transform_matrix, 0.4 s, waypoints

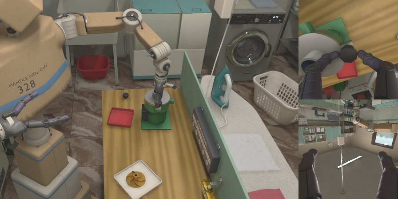R 363 -211 619, 23 97 -7, -97 24 4, 126, tips 0 -74 146, 0 74 147. L 433 437 204, -1 0 -100, 21 -98 0, 38, tips 0 27 146, 0 -27 147. Base. Camera 926 -704 1226, -34 70 -63, 88 47 5
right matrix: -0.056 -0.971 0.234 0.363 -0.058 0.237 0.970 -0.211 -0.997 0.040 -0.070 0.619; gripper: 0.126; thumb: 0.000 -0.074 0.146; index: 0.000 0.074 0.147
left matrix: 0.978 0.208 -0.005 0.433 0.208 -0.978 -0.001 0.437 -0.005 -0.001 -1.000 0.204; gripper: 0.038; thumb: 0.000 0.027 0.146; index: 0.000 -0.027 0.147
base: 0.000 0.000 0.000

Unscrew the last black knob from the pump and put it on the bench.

right matrix: -0.055 -0.971 0.235 0.364 -0.059 0.238 0.970 -0.211 -0.997 0.040 -0.070 0.619
left matrix: 0.996 0.087 -0.006 0.434 0.087 -0.996 -0.002 0.437 -0.006 0.002 -1.000 0.204; gripper: 0.017; thumb: 0.000 0.019 0.144; index: 0.000 -0.014 0.143
